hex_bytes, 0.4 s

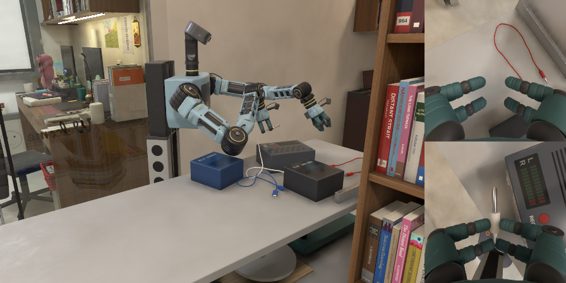R 255 441 1523, 33 93 14, 2 14 -99, 8, tips 19 -12 108, 19 12 107, -19 7 109, -19 -8 109. L 532 431 1514, 51 82 -26, -8 -26 -96, 26, tips 19 21 109, 19 -21 109, -19 -21 109, -19 22 109. Base. Camera 559, -1 30 95, 100 2 0

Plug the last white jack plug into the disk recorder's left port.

7FC80F7FB800800800FFF8008008008008008008008008008008008007FC80F800800800800C6180080080080080080080080080080080080080684C7D3
